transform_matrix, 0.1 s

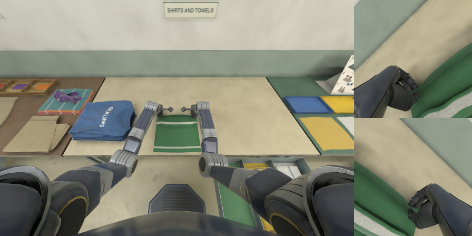R 623 -119 816, -7 0 -100, 100 6 -7, 4, tips 15 41 121, 21 59 125, 4 61 124, -13 58 122, -28 60 109. L 624 120 817, -6 1 -100, -100 4 6, 4, tips 16 -40 122, 21 -58 124, 4 -59 124, -12 -56 122, -28 -58 109. Base. Head 0 54. Camera 106 0 1521, 58 0 -81, 0 -100 0
right matrix: -0.057 0.996 -0.071 0.623 0.998 0.057 -0.004 -0.119 0.000 -0.072 -0.997 0.816; gripper: 0.004; thumb: 0.015 0.041 0.121; index: 0.021 0.059 0.125; middle: 0.004 0.061 0.124; ring: -0.013 0.058 0.122; little: -0.028 0.060 0.109
left matrix: -0.043 -0.997 -0.064 0.624 -0.999 0.043 0.010 0.120 -0.007 0.064 -0.998 0.817; gripper: 0.004; thumb: 0.016 -0.040 0.122; index: 0.021 -0.058 0.124; middle: 0.004 -0.059 0.124; ring: -0.012 -0.056 0.122; little: -0.028 -0.058 0.109
base: 0.000 0.000 0.000
head: 0.000 0.950

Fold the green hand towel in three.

right matrix: -0.058 0.995 -0.075 0.619 0.998 0.058 -0.005 -0.119 -0.001 -0.076 -0.997 0.813; gripper: 0.000; thumb: 0.016 0.050 0.118; index: 0.021 0.051 0.122; middle: 0.004 0.057 0.123; ring: -0.013 0.056 0.122; little: -0.028 0.058 0.109
left matrix: -0.043 -0.997 -0.068 0.620 -0.999 0.042 0.011 0.120 -0.008 0.069 -0.998 0.813; gripper: 0.000; thumb: 0.017 -0.050 0.119; index: 0.021 -0.050 0.122; middle: 0.004 -0.056 0.123; ring: -0.012 -0.055 0.122; little: -0.027 -0.056 0.109
head: 0.002 0.950
